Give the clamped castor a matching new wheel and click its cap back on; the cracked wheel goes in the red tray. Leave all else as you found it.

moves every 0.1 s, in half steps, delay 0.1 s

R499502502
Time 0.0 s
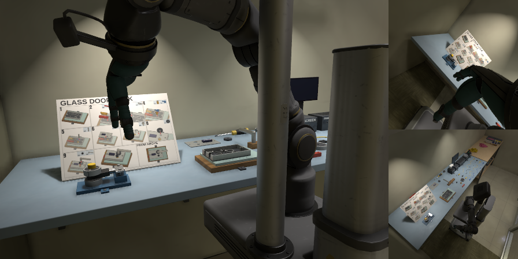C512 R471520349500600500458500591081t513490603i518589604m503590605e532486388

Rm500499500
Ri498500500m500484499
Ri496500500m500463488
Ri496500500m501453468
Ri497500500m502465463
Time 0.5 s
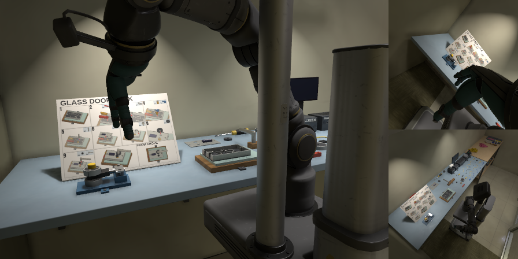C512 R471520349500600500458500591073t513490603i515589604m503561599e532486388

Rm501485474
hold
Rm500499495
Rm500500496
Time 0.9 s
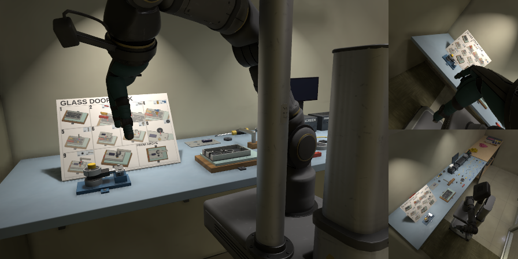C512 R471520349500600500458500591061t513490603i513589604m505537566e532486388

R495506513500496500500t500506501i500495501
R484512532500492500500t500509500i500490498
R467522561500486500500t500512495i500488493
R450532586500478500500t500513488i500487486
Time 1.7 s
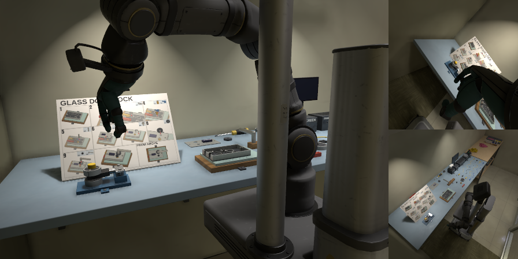C512 R460526368500600500443500582028t513511596i513567596m505537562e538482396

R428548629499468502500t501512497i502490497m500500499
R428548629499466502500t500497499i500501498m499500500
R428548629499466502500t500500499i500500499
R428546629500466500500t499494498i499507499m500500501
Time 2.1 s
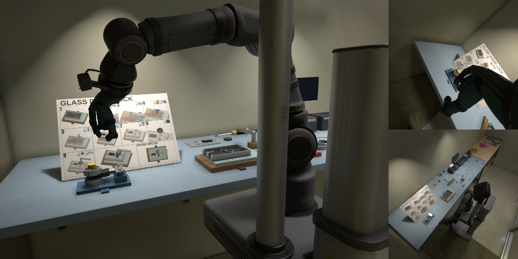C512 R448534387501600500429501571024t513514593i514564592m505537562e541481401

R428546629500468500500
R428548627499468502500t500497499
R428548629501468503500
R428548629501466503500
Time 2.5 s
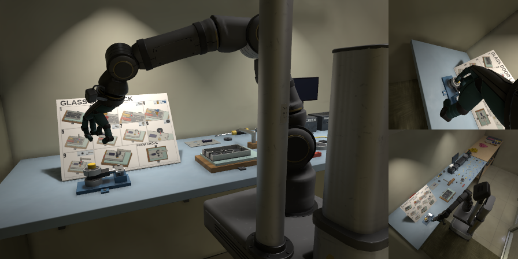C512 R437541407501600500418501557030t513510591i513569592m505537563e537482405

R428546627501464503500
R430546623499460502500
R434550618499464502500
R439554610499472502500
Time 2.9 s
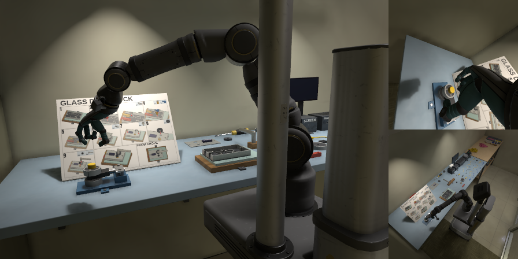C512 R426548427501600500408501540031t513510591i513569592m505537563e528485412

R451558589501482503500
R468558559
R485548531
R493530512
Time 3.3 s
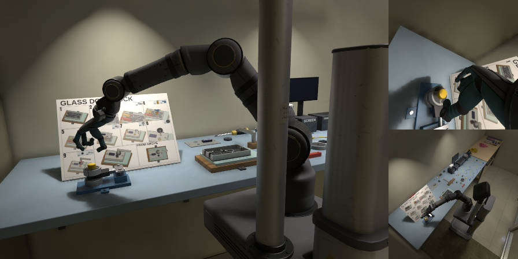C512 R418557440500600500405500530031t513510591i513569592m505537563e520492421

hold
R499508502
hold
hold
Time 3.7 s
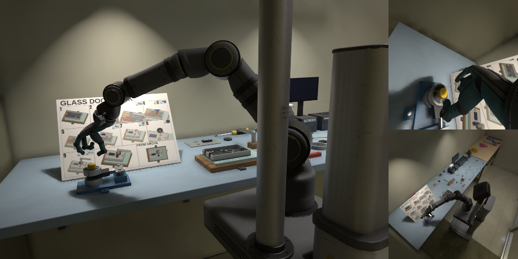C512 R418559441500600500405500530031t513510591i513569592m505537563e518493422

hold
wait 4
R499518502t500502500i500497500
R499536504500498500500t500504500i500496500
R499552504i500495500
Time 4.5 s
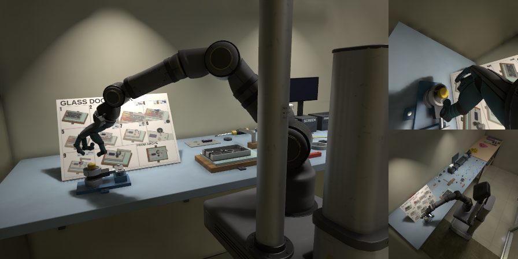C512 R418560441500600500405500530029t513510591i513568592m505537563e518494422

R499556504t501505500i501495500
R499550502i501495500
R500540500t501503500i501495500
R500524500i500495500
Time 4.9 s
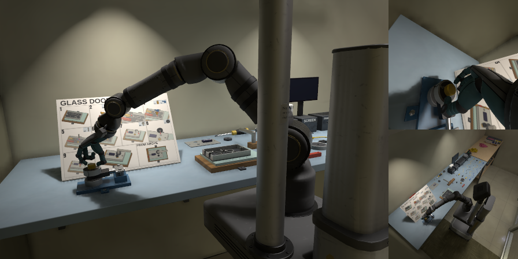C512 R417569441500600500404500529020t514516591i514561592m505537563e516496423

R500514500t500502500i500495500
Rt500502499i501495500
Rt500504499i500495500
Rt500504500i500497500
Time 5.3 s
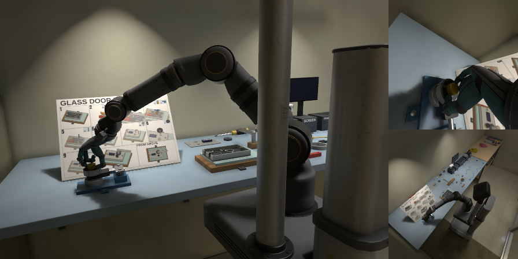C512 R417570441499600500404499529016t514518590i515556591m505537563e515496423

Rt501504500i500501500
Rt501504500
Rt501504500
Rt500503499i500495499m500500499
Rt501512495i502486494m500500498
Rt502520490i504479488m500500497
Rt503522488i505479486m500500497
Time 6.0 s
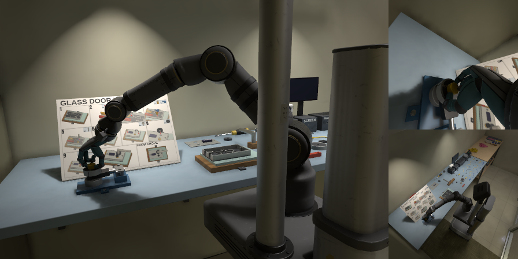C512 R417570441500600500404500529009t514524590i515554590m505537561e515496423

Rt504523488i505478487m500500497
Rm500500497
hold
R500500500i505478486m500500497
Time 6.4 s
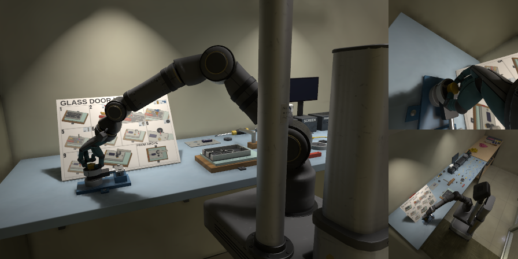C512 R417570441499600500404499529008t514525590i515554591m505537557e515496423

R500496500
R500490500
R500482500t504522487m500500498
R500472500
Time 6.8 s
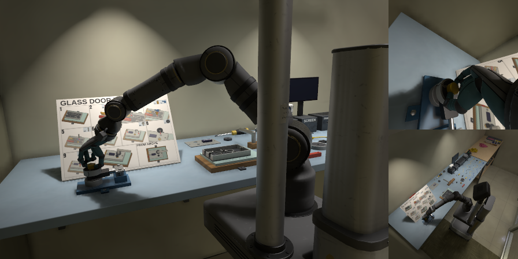C512 R417570441500600500404500529007t514525591i515554591m505537555e515496423

R500464500
R502472501i505478485m500501499
R502476501
R502482501
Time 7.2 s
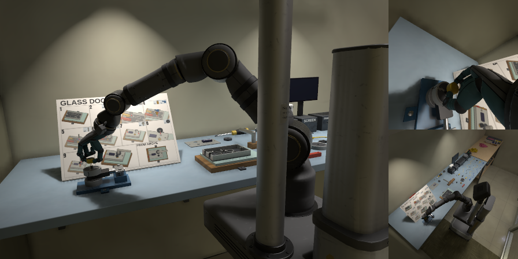C512 R417565441500600500404500529007t516525590i515553591m505537553e517495423

hold
hold
hold
hold
R492502482t501519490i504481488
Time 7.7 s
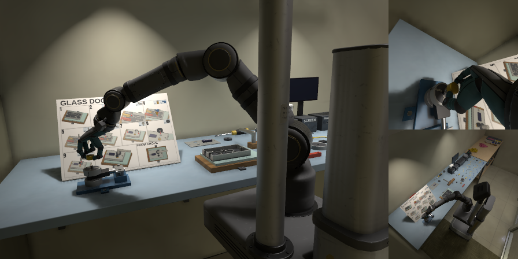C512 R417563441500600500404500529008t516525590i515553591m505538553e517494423

R481500463t500515492i503484491
R467496433t500512494i503486493
R456496410t500511494i502488493
R448506392501502498500t500510496i499489494
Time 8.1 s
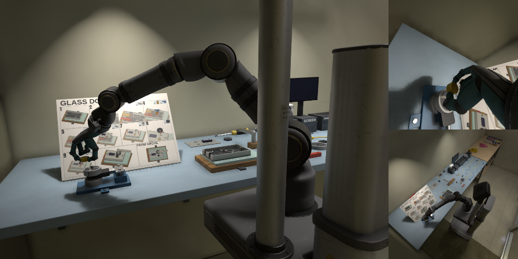C512 R413562433500600500404500529008t514525590i519553592m505538553e514496419

R446524391t501509496i498490494
R456558410t502508497i500490495
R470590436500500500500
R483608464t501508497i502491496
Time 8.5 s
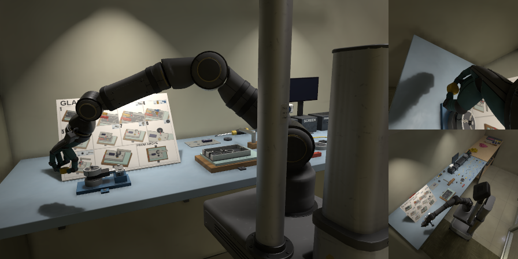C512 R406569418501600500405501530009t515524590i515554591m505538553e507502412

R493608483t500508497
R498588495
R501564498
R502538501
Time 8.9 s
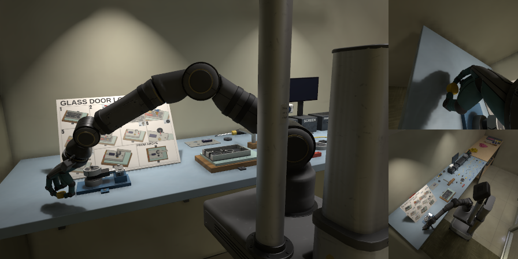C512 R405582416501600500404501530009t515524590i516554592m505538553e503506411

R502520501t501507497
hold
Ri501492496
hold
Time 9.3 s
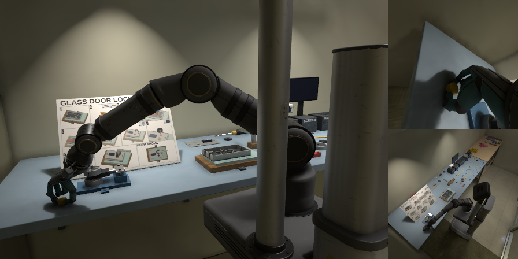C512 R405586416501600500404501530009t515524590i516554592m505538553e502507410

hold
Rt500504499i500496498
Rt499500500i500499500
Rt500499500i500501500
Rt500498500i500501500
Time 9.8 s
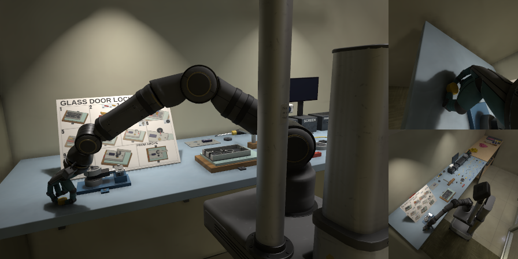C512 R405586416501600500404501530011t515523591i515555592m505538553e502507410

Rt500498500i500502500
Rt500497500i500502500
Rt499494500i499506500m500499504
Rt499496500i499507500m500500505
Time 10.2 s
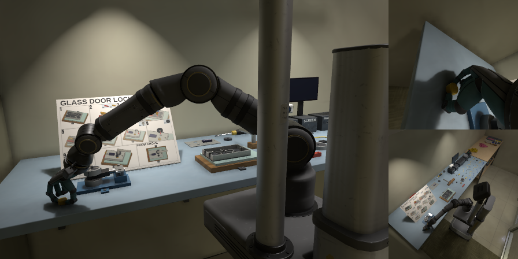C512 R405586416501600500404501530015t515520591i515557592m505538553e502507410

Rt499498500i498506500m500500505
Rm500500505
Rm500499504
Ri499501500m500499503
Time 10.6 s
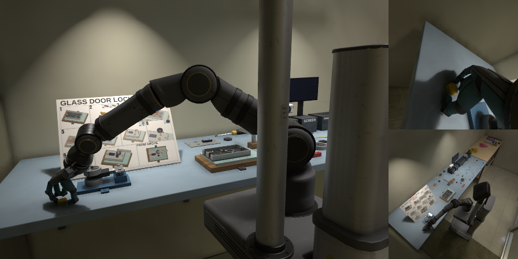C512 R405586416501600500404501530021t514517591i513563591m505537560e502507410

Rm500500502
Ri499500500
hold
Ri500499500
Ri500498500
R500492500t498494500i499506500
R500474500t499488504i498514504
R500448500t500487507i499515507
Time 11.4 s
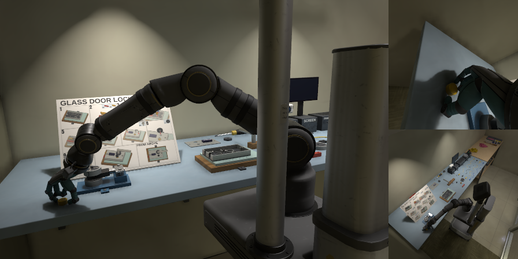C512 R405585416501600500404501530025t513514591i513566592m505537562e502507410

R499420502i500507505
R505398510t500496503
R512388526
R525400549
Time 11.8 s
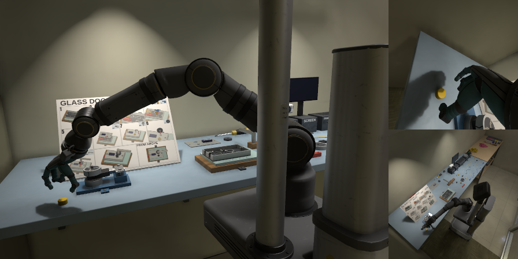C512 R405573417501600500405500530041t513503598i512577598m505537562e505504411

R538428578
R548458596
R551482606499500502500
R548494596
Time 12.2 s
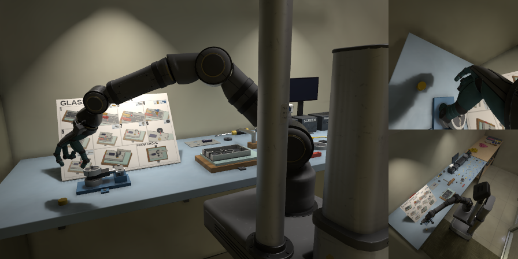C512 R412561430500600500404500530041t513503598i512576598m505537562e513496418

R538500578
R526500552
R515502529
R508502513
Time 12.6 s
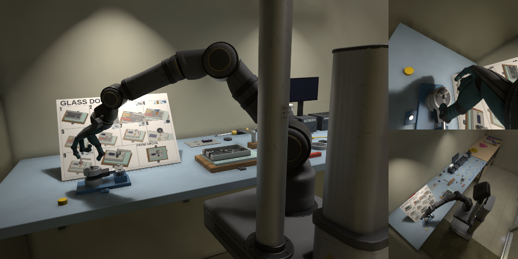C512 R416561440500600500404500530041t513503598i512576598m505537562e517494421

hold
hold
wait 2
Rt500499501i501501502m500500503
Rt500495505i503506506m499504519
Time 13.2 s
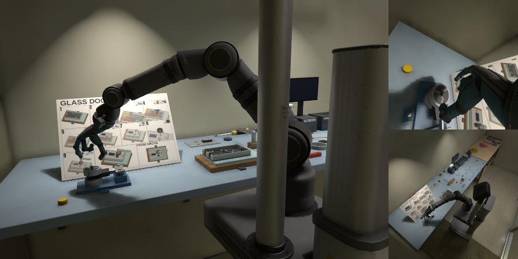C512 R417561441500600500404500530041t513503598i513576598m505537562e518494422

Rt503490506i504509507m499523537
Rt501490504i505509504m500544537
Rt500493501i505503501m501546522
Rt498496500i503502500m501532506
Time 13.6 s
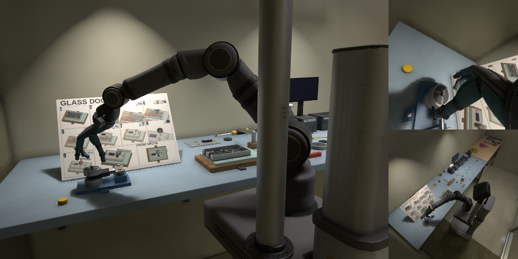C512 R417561441500600500404500530073t514492604i517588605m504567604e518494422

Rm501515500
hold
R500504500t500504501i501496501m500498500
R500516500t500506501i500493501m500496500
